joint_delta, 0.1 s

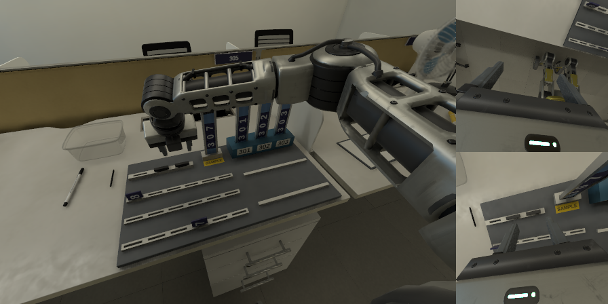R joints 95 14 -100 87 71 -75 78, 532 -9 124, 41 -1 -91, 0 -100 0, 56. L joints 143 79 -106 125 120 -113 50, 279 320 302, 0 0 -100, 0 -100 0, 110. Torso joints 320. Base. Head -18 42. Camera 119 -26 460, 71 -23 -67, -31 -95 0

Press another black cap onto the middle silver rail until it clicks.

R457426491393479531480500 L501499501498502498500500 B500500500
